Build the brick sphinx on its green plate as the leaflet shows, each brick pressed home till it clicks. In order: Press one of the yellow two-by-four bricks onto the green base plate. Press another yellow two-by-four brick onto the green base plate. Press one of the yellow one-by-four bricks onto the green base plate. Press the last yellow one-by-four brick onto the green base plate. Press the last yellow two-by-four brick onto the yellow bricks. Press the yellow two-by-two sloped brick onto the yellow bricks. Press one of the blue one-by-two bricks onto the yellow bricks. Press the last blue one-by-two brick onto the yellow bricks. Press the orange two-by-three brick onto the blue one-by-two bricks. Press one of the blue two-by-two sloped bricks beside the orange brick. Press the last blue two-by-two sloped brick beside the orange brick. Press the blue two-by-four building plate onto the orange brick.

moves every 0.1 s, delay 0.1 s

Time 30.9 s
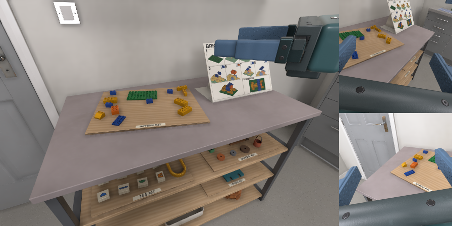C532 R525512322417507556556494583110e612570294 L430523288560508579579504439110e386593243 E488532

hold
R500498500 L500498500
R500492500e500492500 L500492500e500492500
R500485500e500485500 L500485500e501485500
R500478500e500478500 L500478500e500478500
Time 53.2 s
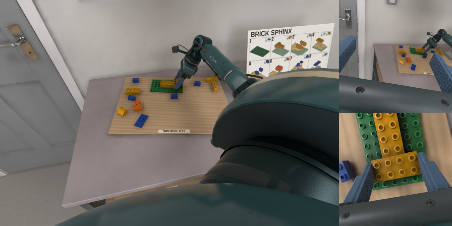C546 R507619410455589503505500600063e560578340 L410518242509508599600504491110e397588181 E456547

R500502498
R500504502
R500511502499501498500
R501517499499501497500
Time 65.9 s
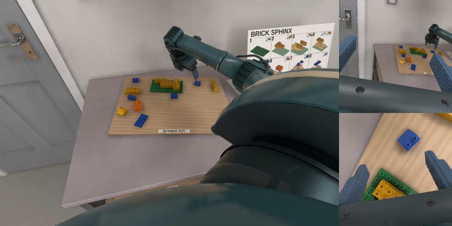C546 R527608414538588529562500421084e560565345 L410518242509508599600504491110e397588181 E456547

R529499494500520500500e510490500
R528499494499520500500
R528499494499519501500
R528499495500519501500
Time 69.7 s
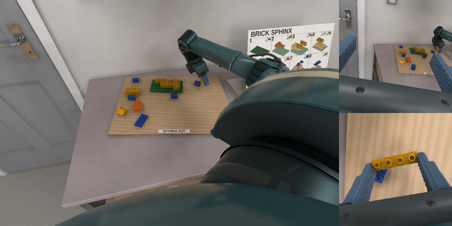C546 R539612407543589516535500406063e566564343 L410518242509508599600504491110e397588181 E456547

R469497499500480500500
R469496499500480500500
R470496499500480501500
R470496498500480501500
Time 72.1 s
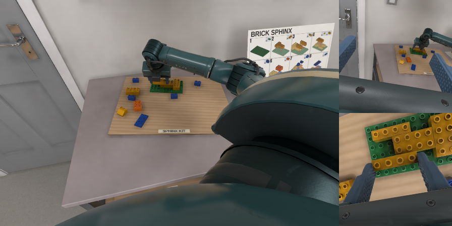C546 R488614403503589545600500494063e554568346 L410518242509508599600504491110e397588181 E456547

R500511500
R499510501
R500508501
R500506501
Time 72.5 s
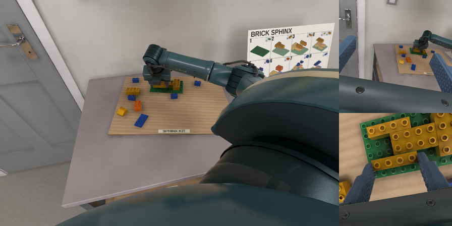C546 R488617403503589545600500494063e554569345 L410518242509508599600504491110e397588181 E456547

R501505501
R502504500
R503502500
R500501500
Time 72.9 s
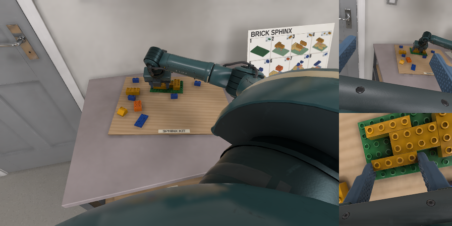C546 R489619404502589545600500494063e554570345 L410518242509508599600504491110e397588181 E456547

R496501500
R497502500
R501504500
R503510499498500500500
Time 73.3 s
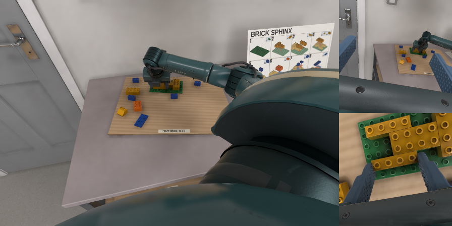C546 R488619404503589545600500494063e553570345 L410518242509508599600504491110e397588181 E456547

R502516498496500499500
R502516498497500499500
R502513498498500499500
R501508499499500499500
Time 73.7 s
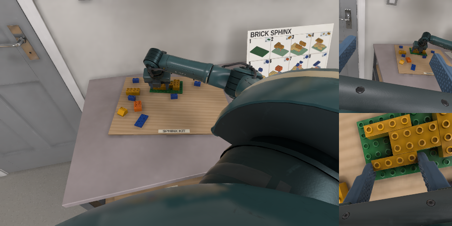C546 R488620404502589545600500494063e553571345 L410518242509507599600504491110e397588182 E456547

R501502500
R501501500
hold
hold
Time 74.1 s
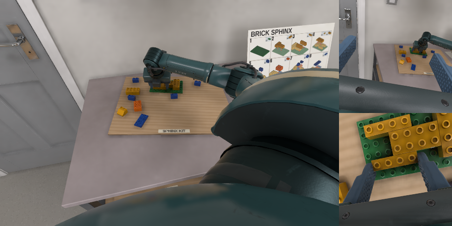C546 R488620404503590544600500494063e553570345 L410518242509508599600504491110e397588181 E456547

R501501500500500500513
hold
hold
hold
R499494500
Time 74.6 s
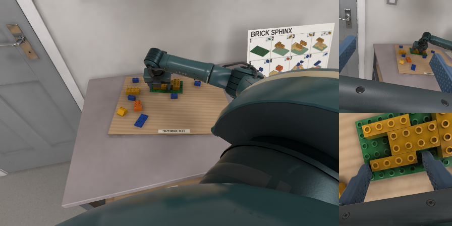C546 R488620403503590544600500494076e554571345 L410518242509508599600504491110e397588181 E456547

R499485500
R494477499
R483474498501499500500
R470478495502497500508
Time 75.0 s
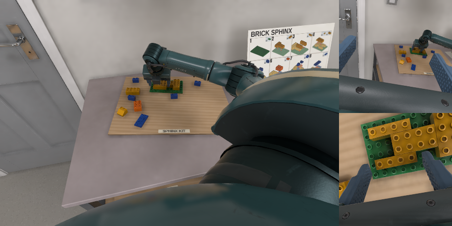C546 R487615403503589545600500494076e553569346 L410518242509508599600504491110e397588181 E456547

R460487493503497499500
R455494493503497499500
R452496493503496500500
R456499493503496500500
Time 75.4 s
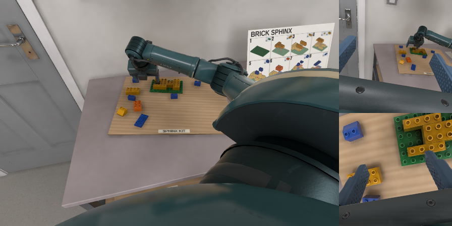C546 R472608401501588548600500498084e541569347 L410518242509508599600504491110e397588181 E456547

R464505494503497500500
R476512496
R489516498
R498514499
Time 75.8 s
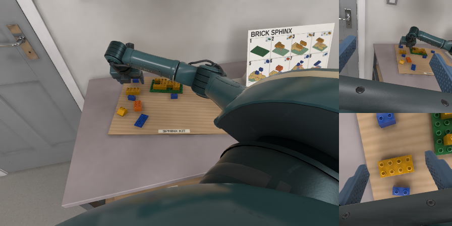C546 R457610398499586551600499502084e528570346 L410518242509508599600504491110e397588181 E456547

R501507500
hold
hold
R500507502501500500500
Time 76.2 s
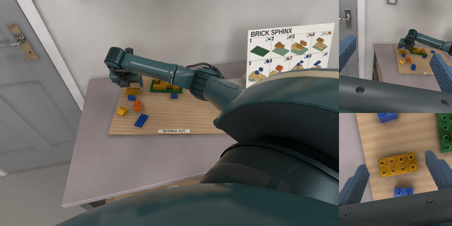C546 R456614398499586551600500502084e527571345 L410518242509508599600504491110e397588181 E456547

R500514503
R500517502
R500515500
R500510500
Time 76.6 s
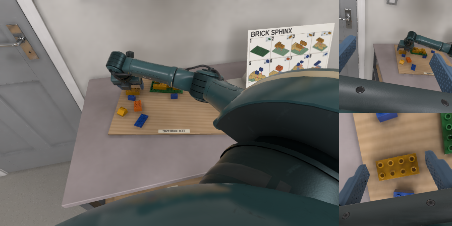C546 R457619399499586552600500502084e527573344 L410518242509508599600504491110e397588181 E456547

R500505500
R500502500
hold
R500500500500500501470
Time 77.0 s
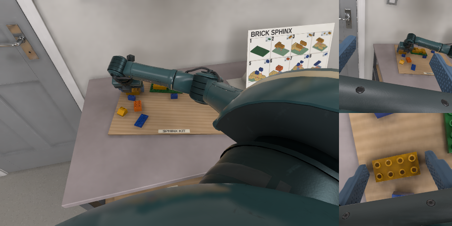C546 R456621399499586552600500502084e527574344 L410518242509508599600504491110e397588181 E456547

hold
hold
hold
hold
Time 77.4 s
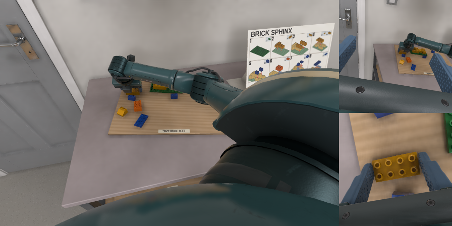C546 R456621399498586552600501502064e528574344 L410518242509508599600504491110e397588181 E456547

hold
R500499500
R502490500
R506480502
R520477506500501500500
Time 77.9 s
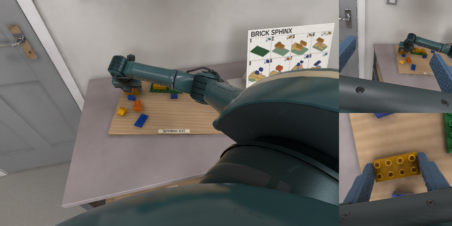C546 R457619399498586552600501502063e529573345 L410518242509508599600504491110e397588181 E456547

R534480510500502500500
R544485513500503500500
R547488514500503500500
R548489515500503499500
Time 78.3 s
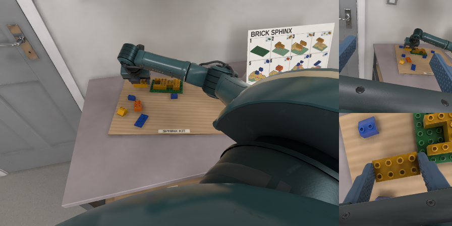C546 R471611403500585552600501499063e543569347 L410518242509508599600504491110e397588181 E456547

R548490514500502499500
R545491513500502500500
R541494512500502500500
R528503509500502500500
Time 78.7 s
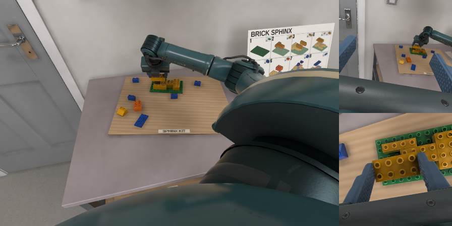C546 R489607409502585552600500496063e555566346 L410518242509508599600504491110e397588181 E456547

R514512504
R504512502
R501508501
R500504500
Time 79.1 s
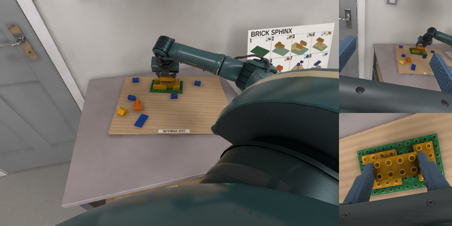C546 R496610411502585552600500495063e560566345 L410518242509508599600504491110e397588181 E456547

hold
hold
hold
R500504500499500500500
R500507500
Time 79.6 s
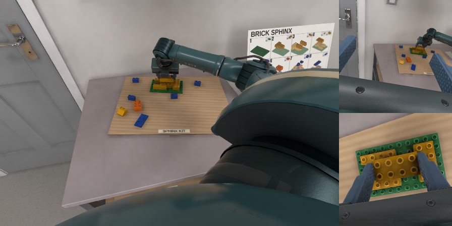C546 R496611411503585552600500495063e560566345 L410518242509508599600504491110e397588181 E456547

R500507500499500500500
R500505500
R500508499499500500500
R500512499498500499500
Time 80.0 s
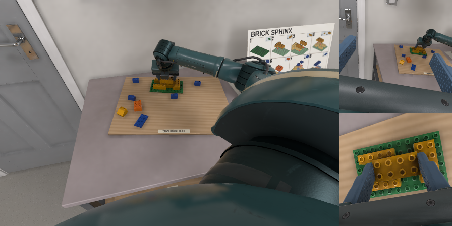C546 R496613411502586551600500495063e560566345 L410518242509508599600504491110e397588181 E456547

R501514498
R501518498497500499500
R501518498
R500515498497500499500
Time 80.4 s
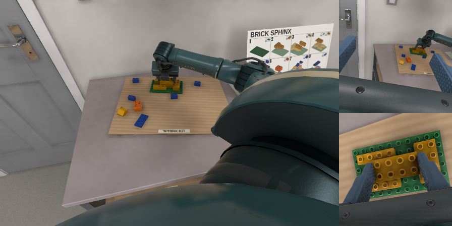C546 R496615412502586551600500495063e559567345 L410518242509507599600504491110e397588182 E456547

R500508499498500499500
R500502500499500500500
R500501500
hold
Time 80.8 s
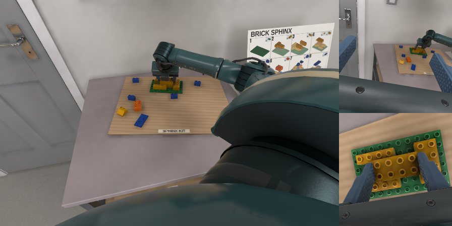C546 R496615411502586551600500495063e560567345 L410518242509508599600504491110e397588181 E456547

hold
R500501500500500500513
hold
hold
hold
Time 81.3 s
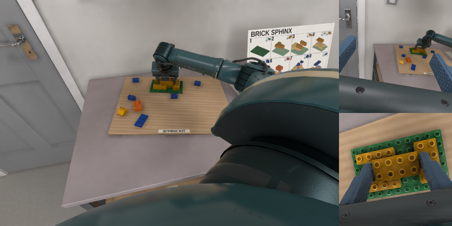C546 R496615411503586551600500495073e560567345 L410518242509508599600504491110e397588181 E456547

R500493500
R499481500
R493475492499502500500
R481478480497506500500
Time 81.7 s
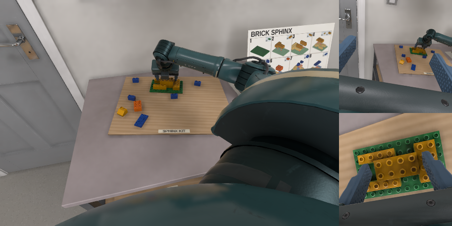C546 R496610411503586551600500494076e559565345 L410518242509508599600504491110e397588181 E456547

R469486469496509500476
R463495463495511501500
R461502460494512501500
R461503460494512501500e462505502
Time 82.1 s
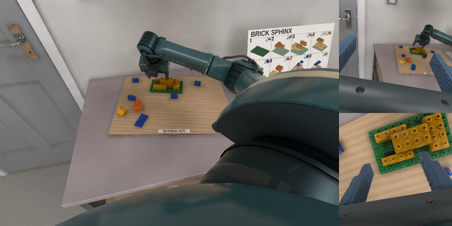C546 R484605398508589545598501481062e546568347 L410518242509508599600504491110e397588181 E456547

R460503459495512501500e464496503
R460502459495512502500e464488504
R461503460494512502500e463489502
R461503460494512502500e462488500
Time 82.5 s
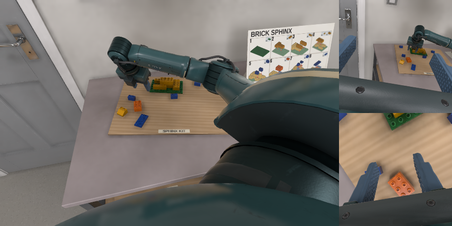C546 R469607382513592537594500466052e535567348 L410518242509508599600504491110e397588181 E456547

R462505462495511502500e464488498
R466507465496510502500e467495494
R475513475497507502500
R487519487498504501500
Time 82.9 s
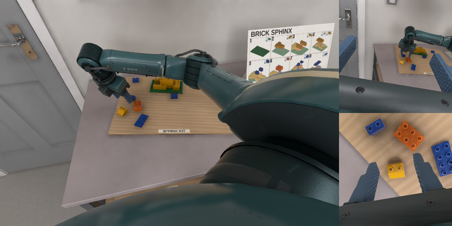C546 R454608366516594528587500451052e520563347 L410518242509508599600504491110e397588181 E456547

R497517497
R500509499
hold
hold
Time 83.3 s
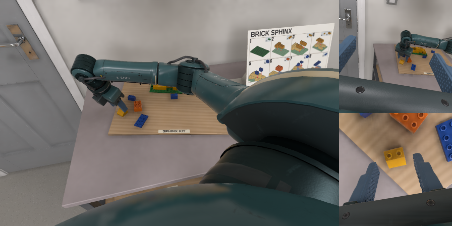C546 R451615363517595526585499448052e516566345 L410518242509508599600504491110e397588181 E456547

hold
R501507503500499501500
R501514504500498501500
R501517503
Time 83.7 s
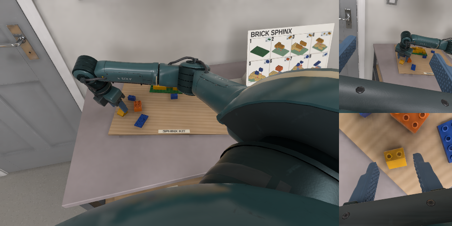C546 R451616364515595526586500449052e517566345 L410518242509508599600504491110e397588181 E456547

R500514501
R500510500
R500505500
R499502500
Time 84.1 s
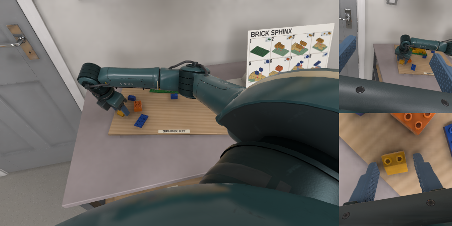C546 R451622364515595526586500450052e518568344 L410518242509508599600504491110e397588181 E456547

hold
R500500500500500500470
hold
hold
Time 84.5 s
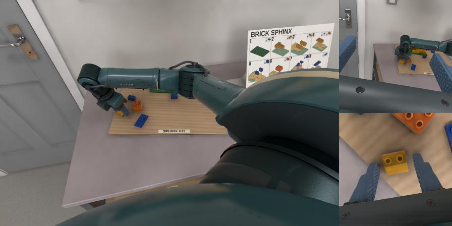C546 R451622364515595527586500450047e517568344 L410518242509508599600504491110e397588181 E456547

hold
hold
hold
R501494500500499500500
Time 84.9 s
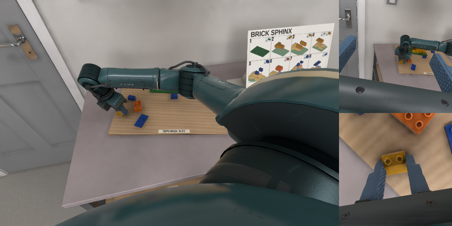C546 R451622364515595526586500450031e517568344 L410518242509508599600504491110e397588181 E456547

R502482501500498500500
R506477505500494500500
R513483511500487500500
R518491515500482500500
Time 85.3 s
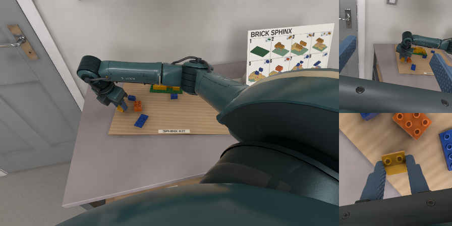C546 R454615366512595528591500458031e522565346 L410518242509508599600504491110e397588181 E456547

R519494517500481500500
R518495516500481500500
R519496516500481500500
R520496516500480500500
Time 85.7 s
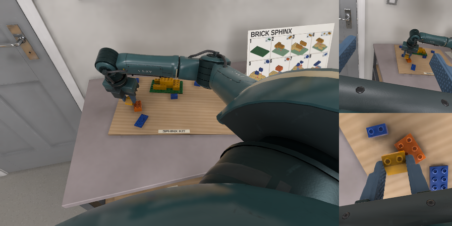C546 R460613372505595530598501482031e531563348 L410518242509508599600504491110e397588181 E456547

R520496516500480500500
R519496515500481500500
R519496515500481500500
R519496515500480500500
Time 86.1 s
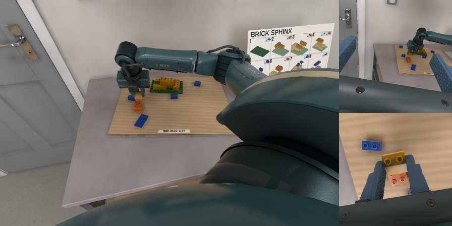C546 R468611379496595530599501510031e543560350 L410518242509508599600504491110e397588181 E456547

R519496515500480500500
R519496515500481500500
R519496515500481500500
R520496515500480500500
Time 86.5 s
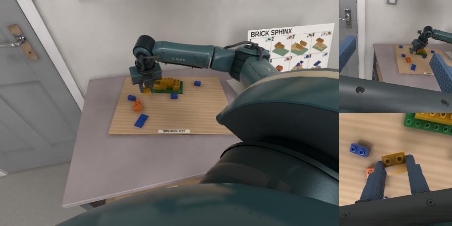C546 R476609385488595528593501538031e554558349 L410518242509508599600504491110e397588181 E456547

R520496515501480500500
R520496515501480500500
R519495515500481499500
R519495515500481499500
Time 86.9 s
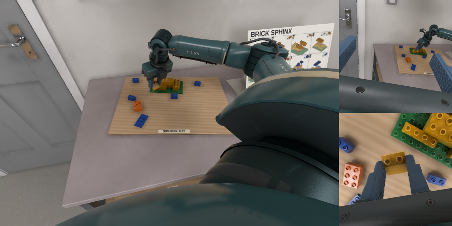C546 R485607392480595523576500565031e564554347 L410518242509508599600504491110e397588181 E456547

R519495515500480500500
R520496514500480500500
R520496514500480500500
R520496514500480500500
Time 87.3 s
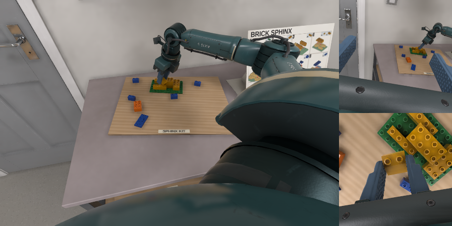C546 R492606398475595517557501582031e568553346 L410518242509508599600504491110e397588181 E456547

R520496514500480500500
R520496514501481500500
R520496514501481500500
R520496514500480499500
